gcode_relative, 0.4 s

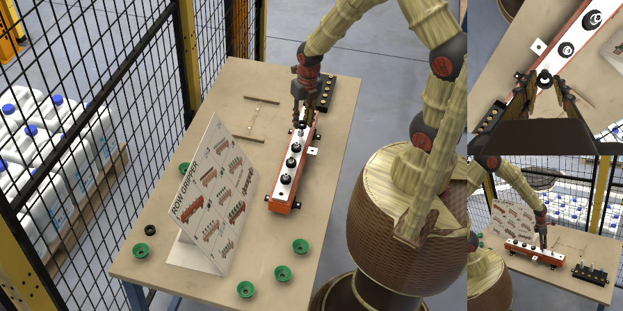R 469 -83 974, 1 0 -100, 47 88 1, 33. Base. Camera -142 1054 2136, 44 -54 -72, -79 -61 -2

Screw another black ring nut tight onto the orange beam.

G91 G1 X-0.5 Y-0.3 Z-1.0 A0.0 B0.0 C0.0 S22.2
